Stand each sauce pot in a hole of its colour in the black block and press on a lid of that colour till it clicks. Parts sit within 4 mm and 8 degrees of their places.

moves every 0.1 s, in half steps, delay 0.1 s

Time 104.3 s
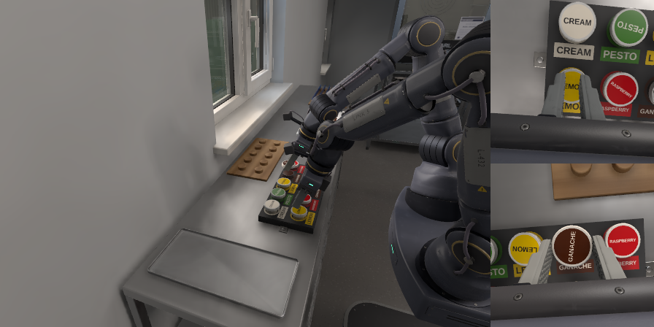C529 R537623463461591515536500593046e622522461 L536624410468594512536500593016e587519352

hold
hold
R501518498
R501534498
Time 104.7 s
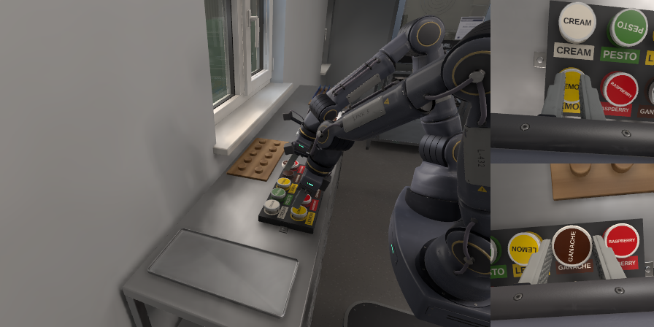C529 R537623463461591515536500593046e622522461 L536624410468594512536500593016e587519352

R501536498 L502500501
R502528499
R502518499 L502498499
R502510499501500502508
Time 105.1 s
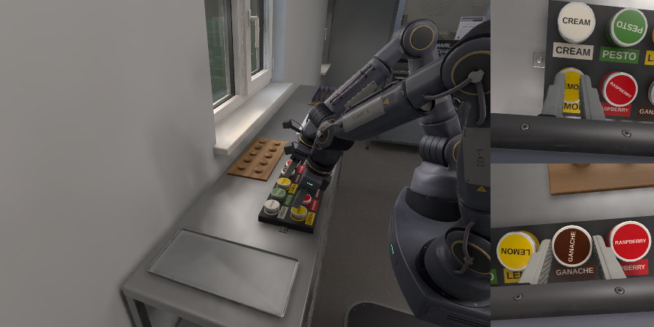C529 R537631463461591515536500593046e617524459 L536624410468594512536500593016e587519352

R502504499
R502500499500500500500
R502500499
hold
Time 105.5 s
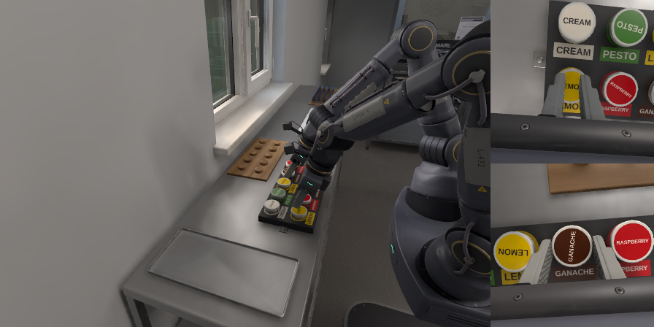C529 R537631463461591515536500593054e617524459 L536624410468594512536500593016e587519352

hold
R502494499
R502478499
R501462496
R495462485
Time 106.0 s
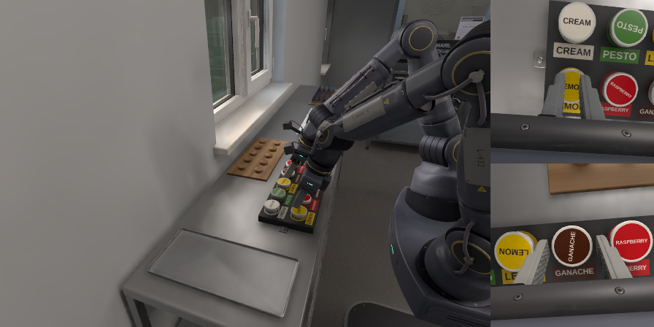C529 R537630463461591515536500593054e618524459 L536624410468594512536500593016e587519352

R487474469500500500462
R477486450
R472494440
R476498447
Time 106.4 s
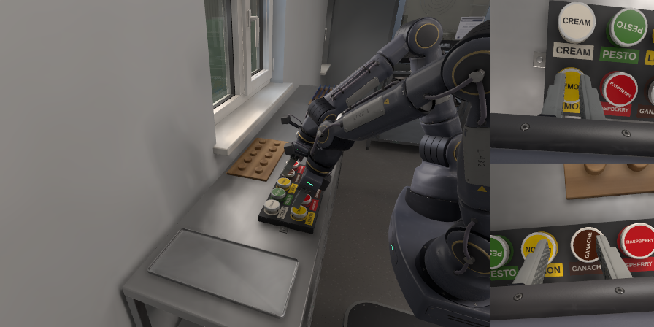C529 R534624457461591515536500593054e618523457 L536624410468594512536500593016e587519352

R481498458
R492500479
hold
hold
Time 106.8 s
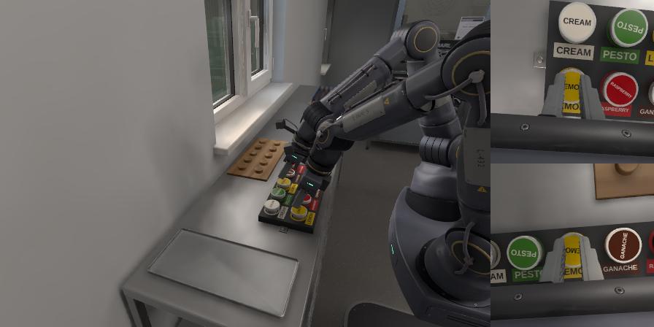C529 R529624448461591515536500593016e614524452 L536624410468594512536500593016e587519352

R502498499
R502500499 L502502499
R502512499 L502512499
R502524501 L504524499
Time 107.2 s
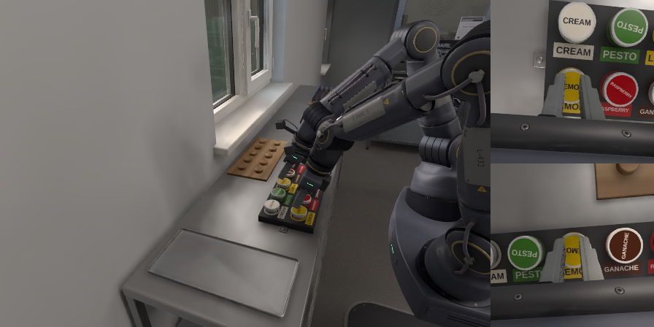C529 R529625448461591515536500593016e614524452 L536625410468594512536500593016e587520353

R502526501 L504528501
R502522499 L502524501
R504520499 L502522499
R504524499 L502526499
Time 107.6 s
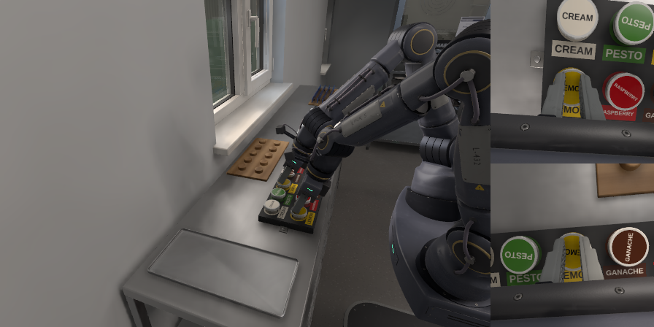C529 R529628448460590515536500593016e612525451 L536628410468594512536500593016e586520355

R504526499 L502528499
R504524499 L502526499
R504504499 L502504499
R506482507 L494484502
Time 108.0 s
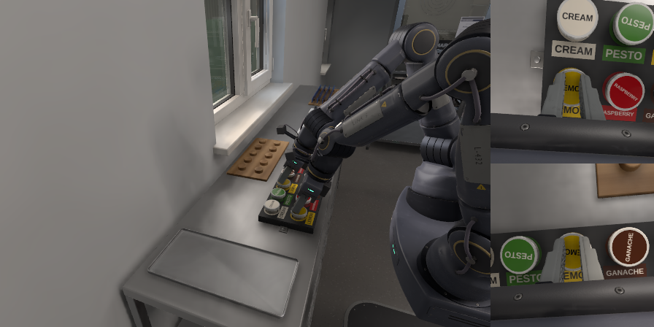C529 R529628448460590515536500593016e612525451 L536628410468594512536500593016e586520355

R519478542 L459478516
R533484576 L424482533
R533498576 L415498536
R521508550 L427510530
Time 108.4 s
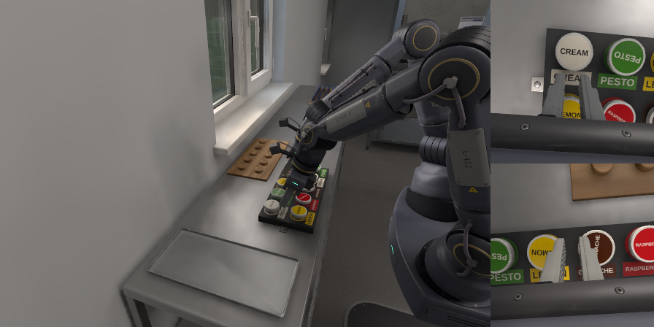C529 R534626460460591515536500593016e618524459 L523626416469594512536500593016e579524359

R511518524 L458518514
R504524507 L488522503
R504522499 L502522499
R504526499 L501526498
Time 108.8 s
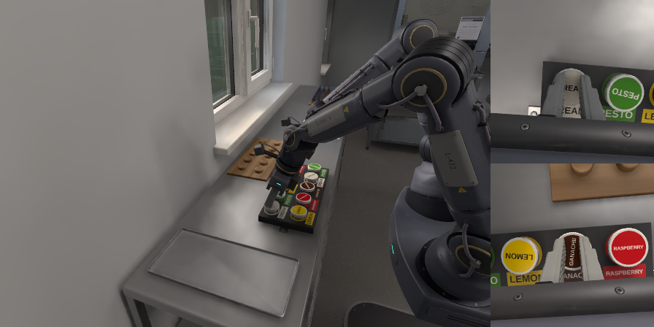C529 R535628463460590515536500593016e618524460 L517628418468594512536500593016e575526362

R502528499 L501528498
R504524499 L501524498
R504504499 L501504498
R510484497 L506484505
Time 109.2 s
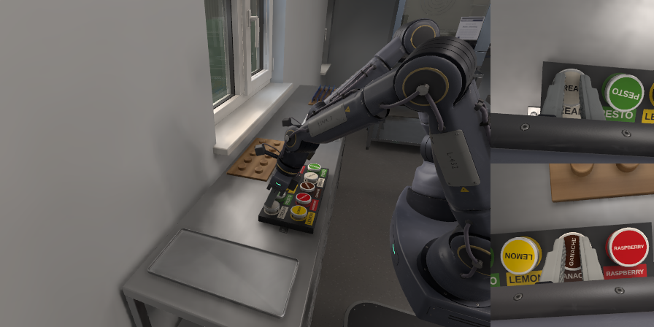C529 R535628463460590515536500593016e618524459 L517628418468594512536500593016e575526362

R545478483 L520478540
R584482467 L537482577
R594496464 L537498575
R575508472 L524508551
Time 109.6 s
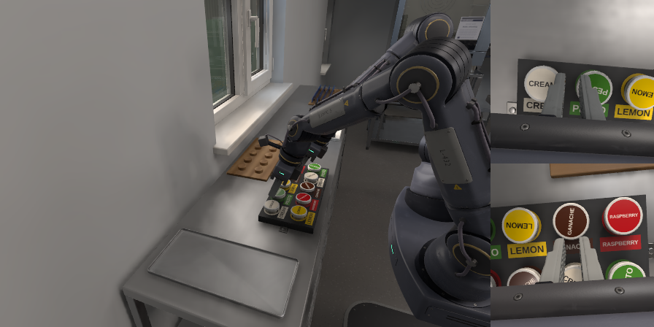C529 R549626458460590515536500593016e629519458 L522626430468594512536500593016e577527369

R540520482 L511518522
R514526492 L504526505
R501524498 L502524499
R502524499 L501526498
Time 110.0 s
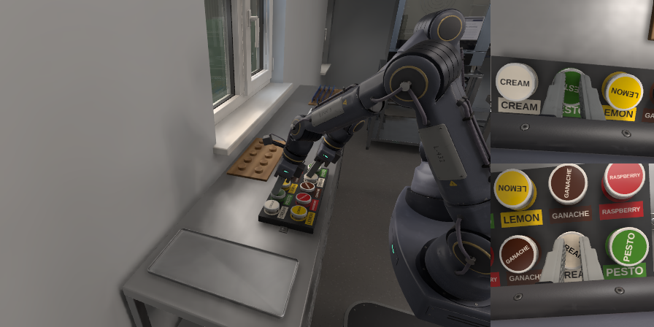C529 R554628456460590515536500593016e631518457 L523628433468594512536500593016e577528372

R502526499 L502528499
R502524499 L502524499
R502504499 L502504499
R504484507 L509484495
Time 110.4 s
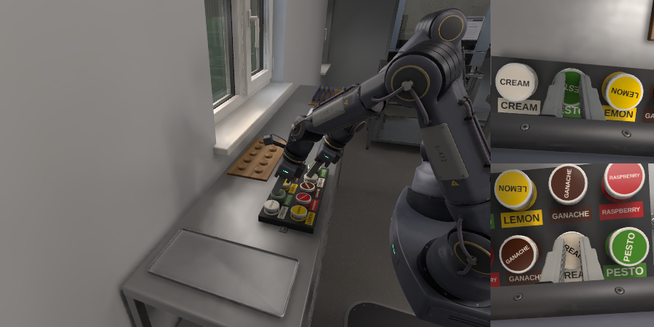C529 R554628456459590516536500593016e630518456 L523628433467594512536500593016e577528373

R517478543 L545478483
R533482576 L584482467
R534498573 L593496462
R524508551 L576508469
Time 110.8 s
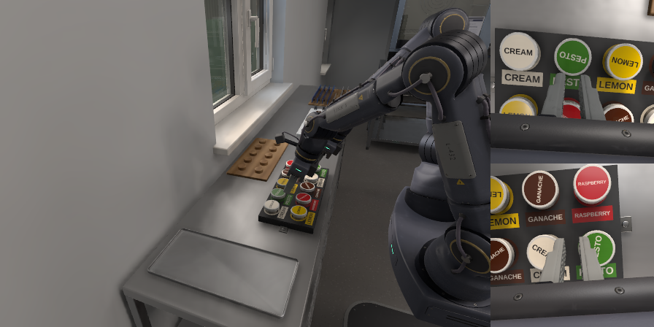C529 R558625467461591515536500593016e637518462 L535626428468594512536500593016e582524368

R509518522 L539520482
R502526506 L512528492
R500524500 L503526497
R502526499 L501526498
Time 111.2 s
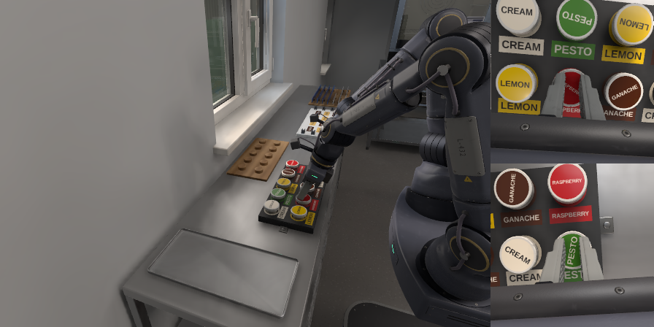C529 R560628472460590515536500593016e637518464 L542628426467594513536500593016e587521367

R502528499 L501528498
R502524499 L501524498
R502504499 L501504498
R502484499 L501484498
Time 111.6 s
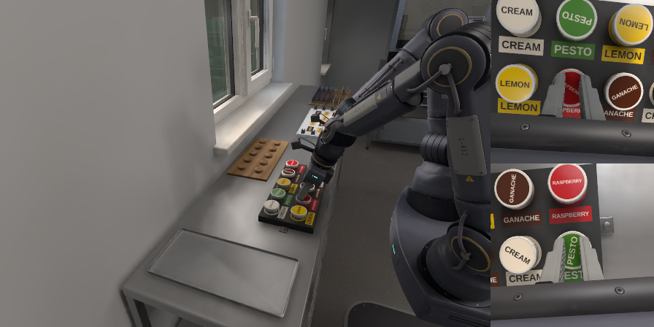C529 R560628472459590515536500593016e637518464 L542628426467594513536500593016e587521367

R502480499 L502480499
R503484497 L504484499
hold
hold
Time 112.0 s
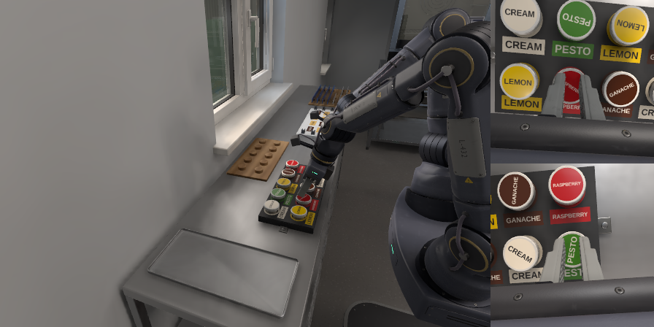C529 R560626472461591515536500593016e640519465 L542626426468594512536500593016e588521364

R456498515 L516500541
R415498529 L530500581
R410506535 L527506577
R429510527 L521510550
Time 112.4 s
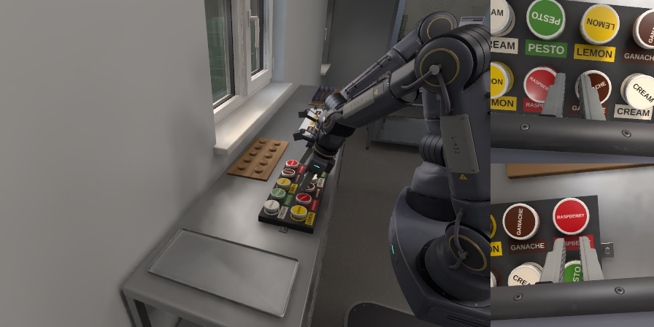C529 R548626476461591515536500593016e633520466 L546626436468594512536500593016e588522371

R460516514 L513516523
R488524501 L506524505
R501522498 L501524498
R503528497 L501528498
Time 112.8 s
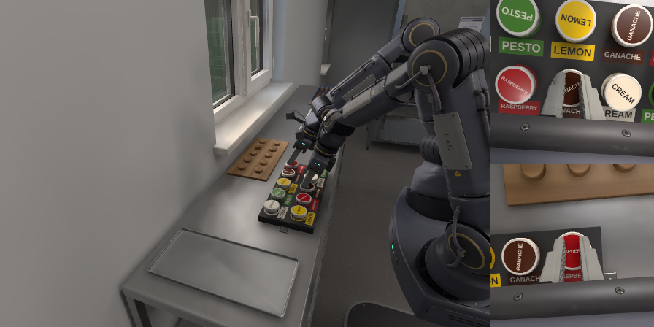C529 R541628479460590515536500593016e623523467 L548628441467594513536500593016e589524378

L501530498
L501526498
R502504499 L501506498
R502480499499500496540 L503484495499500498540
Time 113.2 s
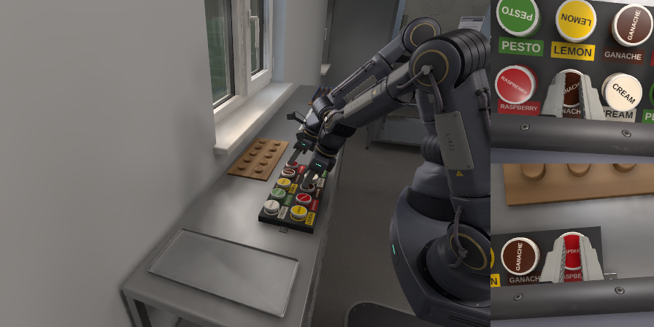C529 R541628479460590515536500593016e623524466 L548628441467594512536500593016e589524378

R507460508499500498540 L506468484499500498540
R513442515500500500540 L509460468500500500540
R517426528500500500540 L512456450500500500540
R517414537500500500539 L515450439500500500533
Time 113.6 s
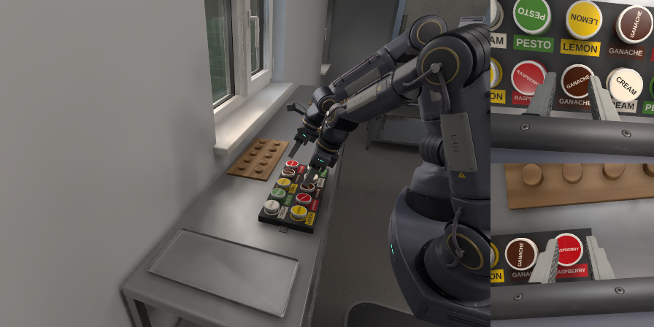C529 R542617483461591515536500593046e632522469 L549621435468594512536500593051e591521368

R518408540 L516444433
R518410540 L517442430
R514428533 L517442430
R509450522 L515442431
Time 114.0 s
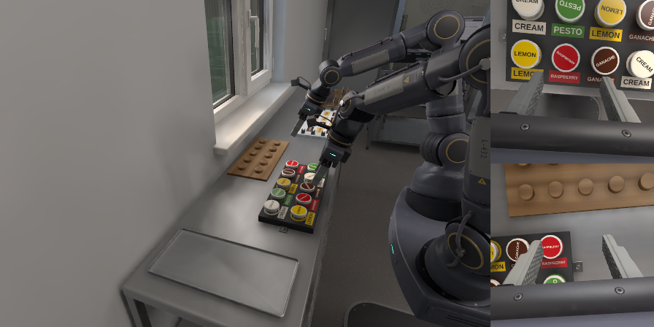C529 R546599491461591515536500593070e642520470 L552609421468594512536500593070e596516349

R505474511 L514444433
R502492501 L515450437
L514460450
L510470464
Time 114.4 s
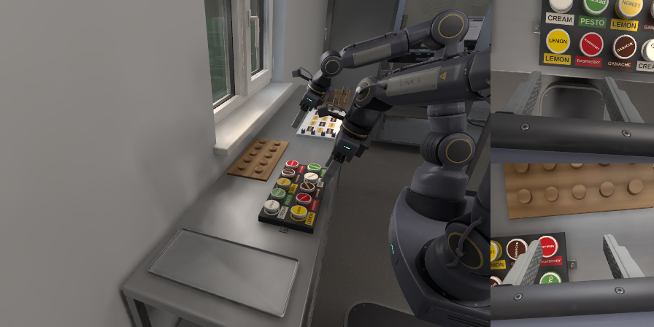C529 R546596493461591515536500593070e643520470 L555599409468594512536500593070e600517336

L504484480
L502494493
hold
hold
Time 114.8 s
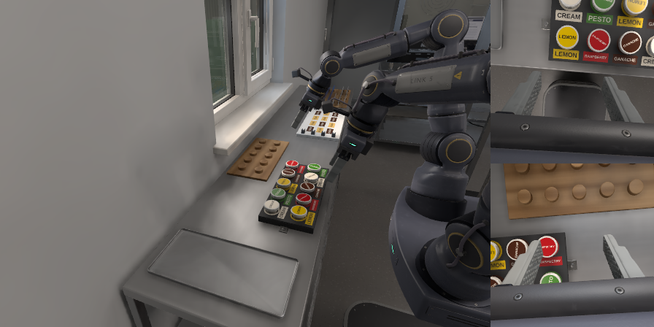C529 R546596493461591515536500593070e643520470 L555596406468594512536500593070e602517329

hold
hold
R502498499
hold
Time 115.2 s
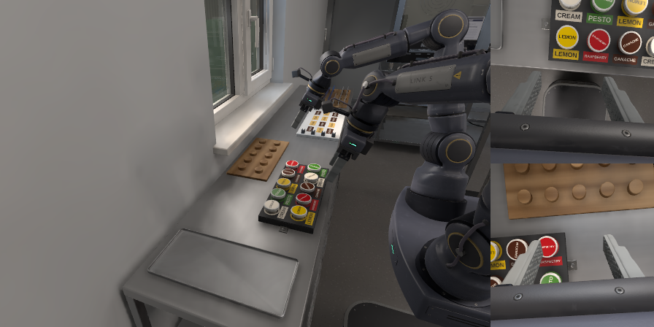C529 R546596493461591515536500593070e643520470 L555596406468594512536500593070e602517329

hold
hold
hold
hold
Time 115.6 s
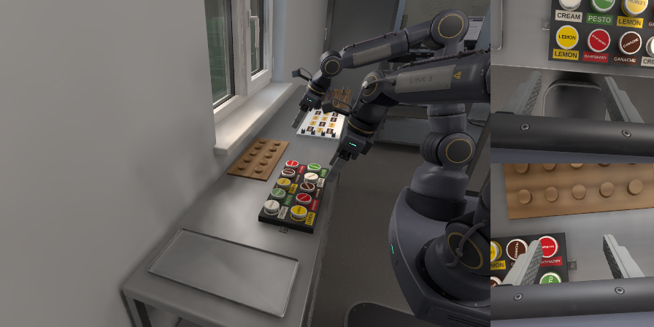C529 R546596493461591515536500593070e643520470 L555596406468594512536500593070e602517330

done
